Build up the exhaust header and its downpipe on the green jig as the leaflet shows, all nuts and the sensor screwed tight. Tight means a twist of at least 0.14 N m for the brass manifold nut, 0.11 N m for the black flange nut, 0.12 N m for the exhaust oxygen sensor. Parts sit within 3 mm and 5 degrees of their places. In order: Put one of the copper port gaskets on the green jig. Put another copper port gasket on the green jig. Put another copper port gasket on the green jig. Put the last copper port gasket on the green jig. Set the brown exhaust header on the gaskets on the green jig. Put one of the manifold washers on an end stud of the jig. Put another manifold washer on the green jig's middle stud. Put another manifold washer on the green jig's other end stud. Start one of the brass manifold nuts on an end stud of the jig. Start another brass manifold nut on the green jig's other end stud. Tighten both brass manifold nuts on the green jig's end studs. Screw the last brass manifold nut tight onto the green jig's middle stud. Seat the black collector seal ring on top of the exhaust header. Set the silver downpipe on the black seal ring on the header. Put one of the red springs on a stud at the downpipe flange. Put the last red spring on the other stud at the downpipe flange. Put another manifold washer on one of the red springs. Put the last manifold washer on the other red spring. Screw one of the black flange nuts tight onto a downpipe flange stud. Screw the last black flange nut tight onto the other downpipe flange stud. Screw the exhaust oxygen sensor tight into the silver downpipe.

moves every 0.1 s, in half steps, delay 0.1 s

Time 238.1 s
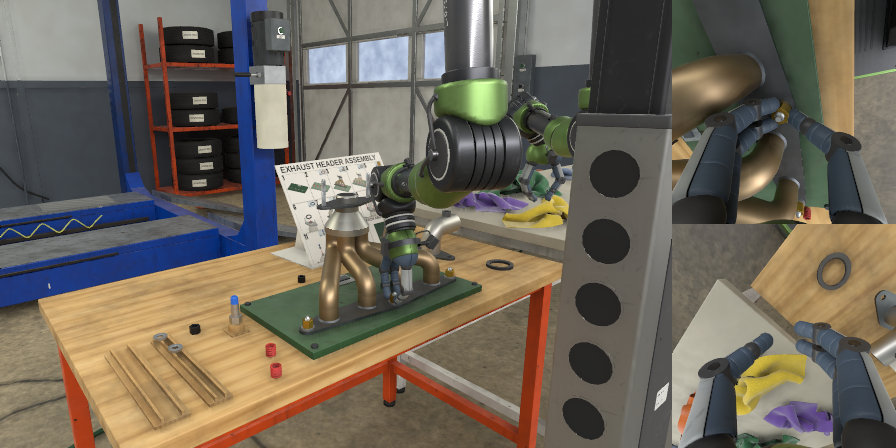C515 R641572579500600501400500503023t500479645i512519646m488520647e634525494 L534606493494598519530520407007t500511644i512487646m488487646e549524418

L497496500500546500500
L497496500502570501500
L496498502502588501500
L496498502500592500500
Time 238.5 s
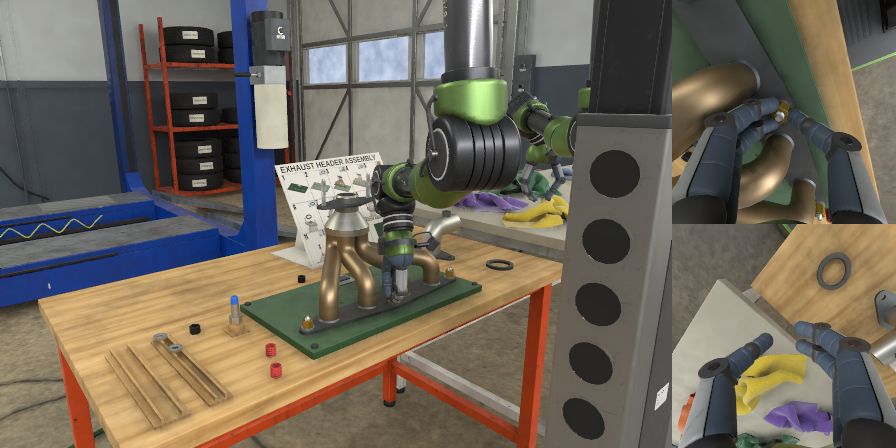C515 R641572579500600501400500503023t500479645i512519646m488520647e634525494 L534606493498598520508520402007t500511643i512486646m488489646e549524418

L496498502500586500500i500523489m500521489
L499498502500562500500
hold
Lt500475485i500526487m500520490
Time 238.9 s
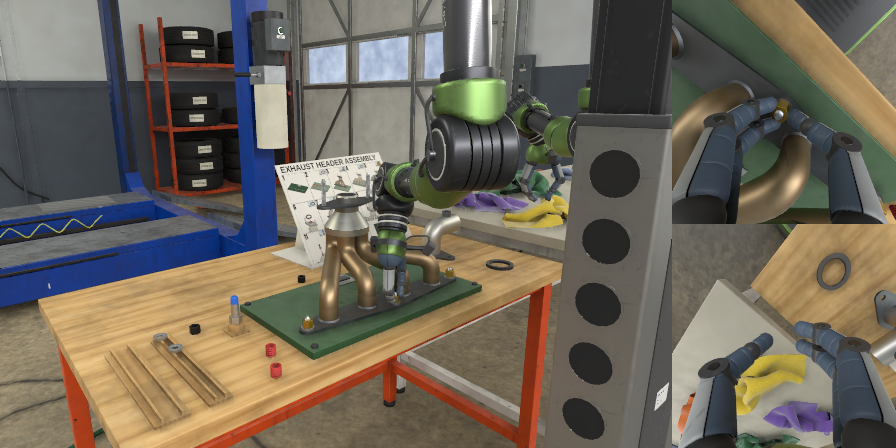C515 R641572579500600501400500503023t500479645i512519646m488520647e633525494 L533606493507598519468520407007t500511643i512484647m488490646e549524417

Lm500516493
L507498501500504500500t500475485i500528486m500510495
hold
R500502497t500495500i500505500m500504500 Lt500480490i500522490m500507497
